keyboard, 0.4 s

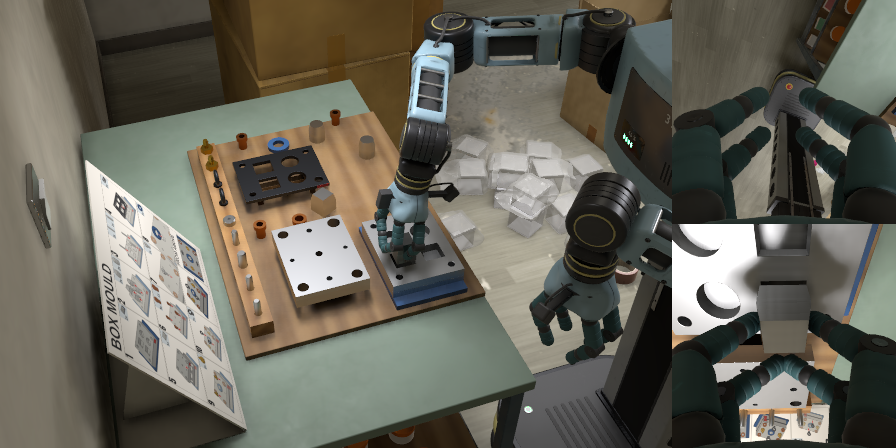R 69 945 954, -20 98 -7, 29 -1 -96, 29, tips 19 -23 130, 19 23 131, -19 5 125, -19 -5 125. L 275 791 620, 1 100 0, -64 0 76, 22, tips 19 19 131, 19 -19 131, -19 -19 131, -19 18 131. Base. Camera 1037, -2 68 73, 100 4 0

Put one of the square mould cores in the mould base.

R> a1 f5 k1 x15
